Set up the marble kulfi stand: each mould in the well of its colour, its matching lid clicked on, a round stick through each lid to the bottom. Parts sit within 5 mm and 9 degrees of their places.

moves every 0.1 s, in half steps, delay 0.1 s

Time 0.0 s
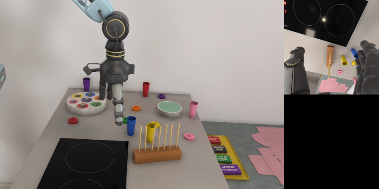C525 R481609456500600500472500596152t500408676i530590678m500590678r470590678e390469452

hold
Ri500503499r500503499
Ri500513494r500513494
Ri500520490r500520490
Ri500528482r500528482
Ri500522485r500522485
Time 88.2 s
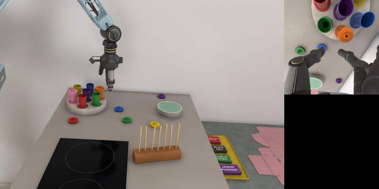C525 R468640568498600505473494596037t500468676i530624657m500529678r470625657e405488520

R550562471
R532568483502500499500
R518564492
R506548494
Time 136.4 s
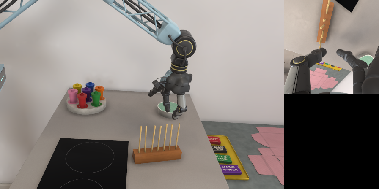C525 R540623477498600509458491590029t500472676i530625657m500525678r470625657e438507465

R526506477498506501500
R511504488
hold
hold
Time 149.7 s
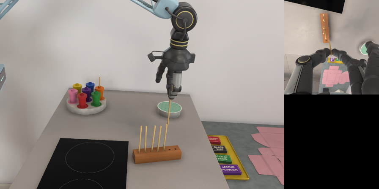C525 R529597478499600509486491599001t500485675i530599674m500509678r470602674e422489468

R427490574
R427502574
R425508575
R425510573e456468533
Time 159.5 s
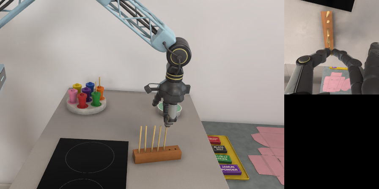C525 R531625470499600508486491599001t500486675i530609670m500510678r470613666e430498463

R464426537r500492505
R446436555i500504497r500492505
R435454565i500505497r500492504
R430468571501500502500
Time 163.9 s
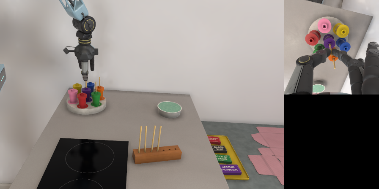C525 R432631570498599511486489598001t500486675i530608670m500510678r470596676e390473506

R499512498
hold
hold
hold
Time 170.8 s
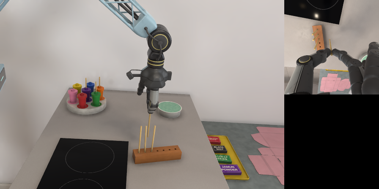C525 R512619484499600508486492599001t500486675i530609670m500510678r470606671e418485465

R441484582r500498501e460466545
R438484581i500498501r500497501e461470542
R440486580i500496502r500498501
R439486579i500496503r500497501
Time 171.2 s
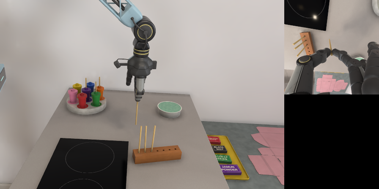C525 R498616502499600507486493599001t500486675i530606671m500510678r470602673e409479474

R440486580i500495502r500496502
R440484580
R440484580i500501499r500496502
R440484580500500500500i500497501r500497501
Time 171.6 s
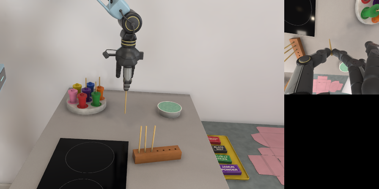C525 R485613520499600507486493599001t500486675i530601673m500510678r470599675e401474481

R440484580i500495502
R440486580i500495503r500498501
R442486580i500495502r500498501
R440486580
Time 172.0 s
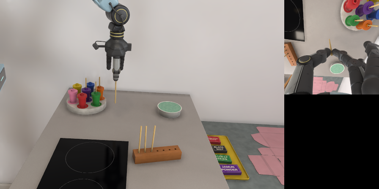C525 R472610538500600507486493599001t500486675i530597675m500510678r470596676e394470487

R440484580
R440484580
R440486580
R440486580498500501500
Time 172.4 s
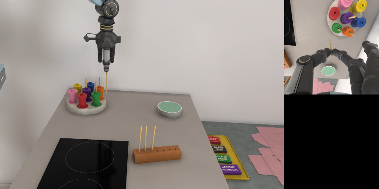C525 R458606556499600506486494599001t500486675i530594676m500510678r470595676e388468493

R440484580
R440486580
R440488580
R442492580
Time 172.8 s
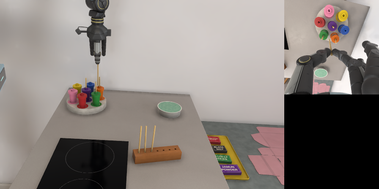C525 R445603574499600505486495599001t500486675i530594676m500510678r470595676e383468499

R446500572
R454510559
R471518539
R487522519
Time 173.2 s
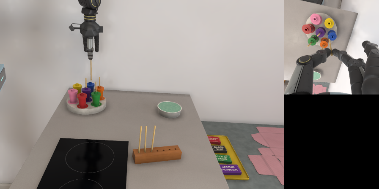C525 R435605587499600505486495599001t500486675i530594676m500510678r470595676e383469506

R496514506
hold
hold
hold
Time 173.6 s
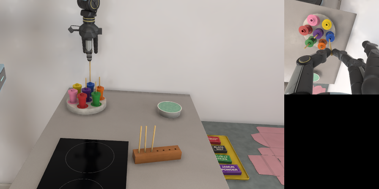C525 R435607588499600506486494599001t500486675i530594676m500510678r470595676e383470506

R500504500504500499500
R498506501506500500500
R498504501
R498506501
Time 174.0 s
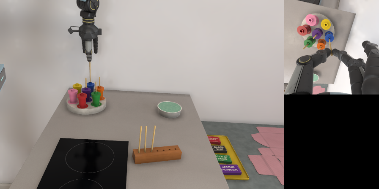C525 R434608588499600508486492599001t500486675i530594676m500510678r470595676e383470506

R499510503
R500518500
R500532500
R500548500
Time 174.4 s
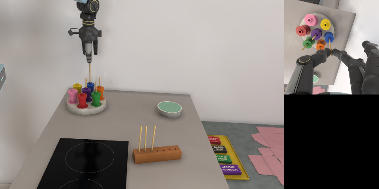C525 R434612588499600508486492599001t500486675i530594676m500510678r470595676e385471507

R500562500
R499570498
R499566498
R500554500
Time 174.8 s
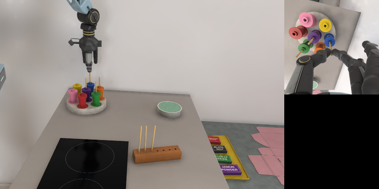C525 R434627588499600508486492599001t500486675i530594676m500510678r470595676e392476513

R500538500
R499524498
R499510498
hold
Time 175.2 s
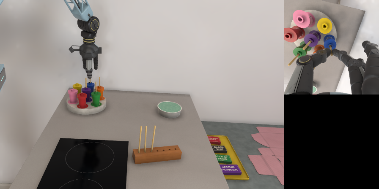C525 R434633588499600508486492599001t500486675i530594676m500510678r470595676e394479515

hold
Rt500503499m500494498
R500498500t500501500m500499500
Rt500499500m500501500
hold
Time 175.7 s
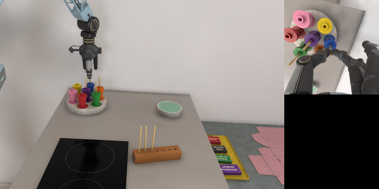C525 R434632588499600508486492599003t500486676i530594676m500512679r470595676e394479515

Rt500499499m500501499
Rt500498500
R500496500t500494500i500502499m500505500r500502499
R500490500t500491500i500515492m500509500r500516492e491494499
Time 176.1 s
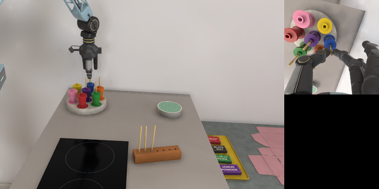C525 R434632588499600508486492599007t500483676i530595676m500513678r470595676e394479515

R500476500t500491500i500517491m500510500r500520488e485488492
R503462495t500494500i500517490r500520487e482484483
R515456476i500515490r500512491e486480469
R531458454i500513490r500510492e491478459
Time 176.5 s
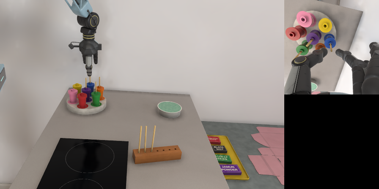C525 R436625586499600508486492599024t500475676i530614665m500523678r470614666e391475511

R548470434i500510492
R558486418r500505496
R561496411r500505496
R563498410r500505496
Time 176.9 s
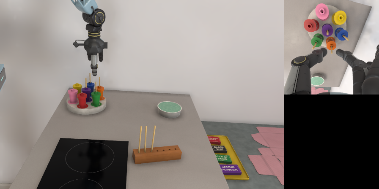C525 R447621569499600509486491599025t500475676i530624658m500523678r470621661e392472501

R562500413i500501499r500504496
R562502413
R562502413r500502498
R561502411
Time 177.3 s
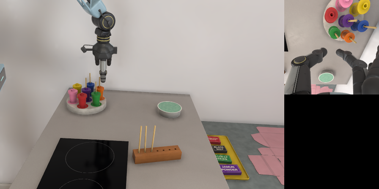C525 R461621550499600509486491599025t500475676i530624657m500523678r470624657e397472492

R561502411
R562502413
R562502413
R561502411
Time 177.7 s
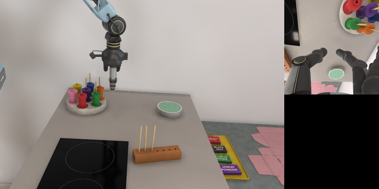C525 R475622530499600509486491599025t500475676i530625657m500523678r470625657e402474483

R561500411
R561502411
R562502413
R562502413
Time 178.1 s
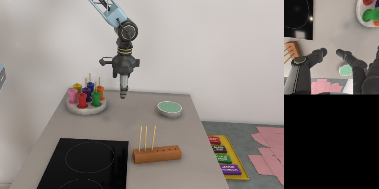C525 R488622511499600509486491599025t500475676i530625657m500523678r470625657e408477474

R562502413e528520470
R562500413
R560502413
R561502411
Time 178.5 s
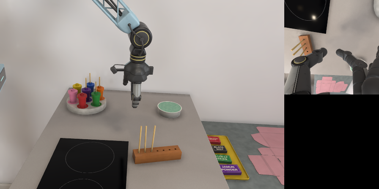C525 R502622491499600509486491599025t500475676i530625657m500523678r470625657e414482466

R561502411498500501500
R561502415
R555506423
R547508432
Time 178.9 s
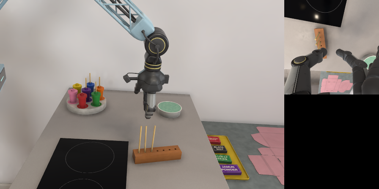C525 R515623473498600508486492599025t500475676i530625657m500523678r470625657e421489457

R533508453
R520510472
R509506489
hold
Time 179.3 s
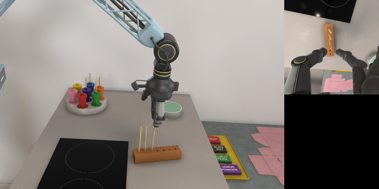C525 R520625465498600508486492599025t500475676i530625657m500523678r470625657e425493454

hold
hold
hold
R500518500t500501500m500499500
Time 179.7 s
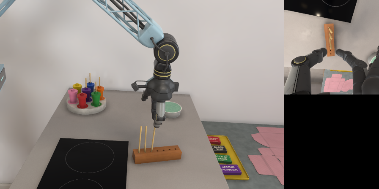C525 R520624465499600508486492599025t500475676i530625657m500523678r470625657e424493454

R498534501t500505500m500495500
R498538501
R500530500m500495500
R500522500t500505500m500495500
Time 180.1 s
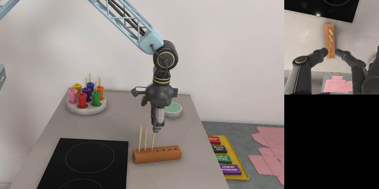C525 R520632465499600508486492599016t500479676i530625657m500519678r470625657e427496454

R500516500m500495500
R500508500t500504500m500495500
Rt500504500m500495500
Rt500504500m500495500
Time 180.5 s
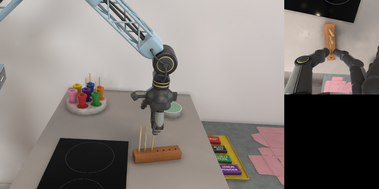C525 R520634465499600508486492599007t500483676i530625657m500513678r470625657e428497454

Rt500504500m500495500
R500498500t500502500m500498500
R500490500t500502499i500499501m500496498r500499501
R500480500t500505498i500494505m500491496r500493506
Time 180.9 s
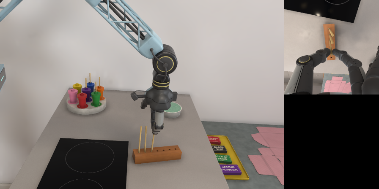C525 R520633465499600508486492599003t500485676i530625657m500511679r470625657e428496454

R500464500t500507497i500493506m500488494
R497452505i500492506m500489495r500493506
R478452524t500508497i500492506m500489495r500492506
R459458547i500492506r500492506
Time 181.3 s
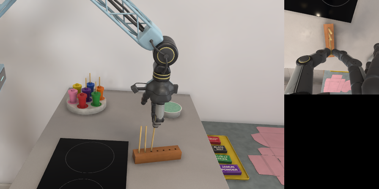C525 R518624467499600508486492599001t500486676i530616664m500510678r470617664e423491455

R443466565i500492505r500492506
R437470573i500492505r500492505
R433476572i500492505r500492505
R434476574i500492505
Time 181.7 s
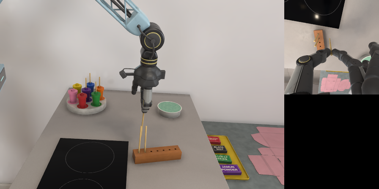C525 R505618483499600508486492599001t500486676i530606670m500510678r470606671e413482462

R434476574i500492505r500493504
R434478574i500492504
R436478573502500499500
R436476573
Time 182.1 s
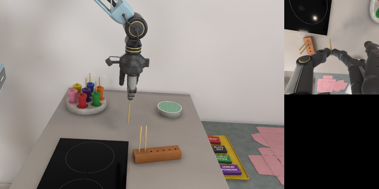C525 R491613499500600508486492599001t500486676i530597675m500510678r470600674e402474469

R434476574i500497501r500498501
R434478574
R434478574
R434476574
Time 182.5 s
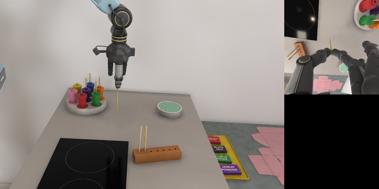C525 R476608515500600508486492599001t500486676i530595676m500510678r470599675e392468475

R434476574500500500500
R434478574
R436478573
R436478573
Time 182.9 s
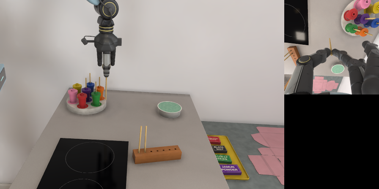C525 R461603532501600508486492599001t500486676i530594676m500510678r470599675e382464480

R434478574
R434478574
R436476573502500499500
R436476573
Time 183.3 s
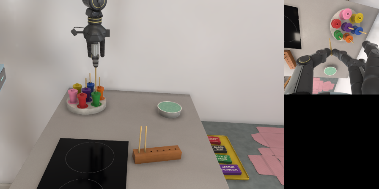C525 R447598548501600508486492599001t500486676i530594676m500510678r470599675e373461484

R434478574
R434480574
R434480576500500500500
R434486574
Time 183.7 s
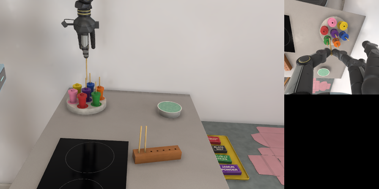C525 R432593565502600508486492599001t500486676i530594676m500510678r470599675e368460487

R437506571
R442530567
R457550550
R474560530
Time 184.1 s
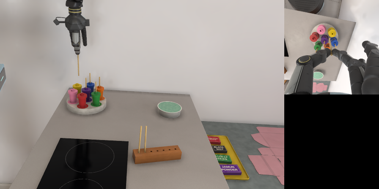C525 R420599579501600508486493599001t500486676i530594676m500510678r470599675e370462494

R489552510502500499500
R496536501
R500516500
hold
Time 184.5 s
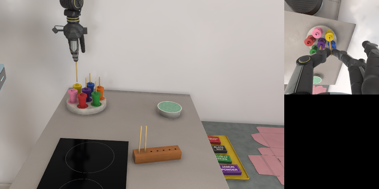C525 R418607580502600508486492599001t500486676i530594676m500510678r470599675e374464497

hold
hold
R500504500
R500512500
R500516500
